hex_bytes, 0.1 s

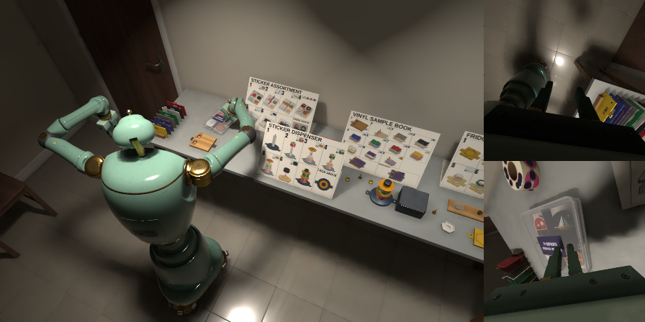R -202 1400 1448, -43 84 33, 68 54 -50, 12. L -801 1263 1248, -1 100 1, 35 -1 94, 44. Base. Camera 1455, -6 78 62, 100 7 0

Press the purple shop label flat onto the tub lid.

800800800800800800E3380080080080080080099A800800800
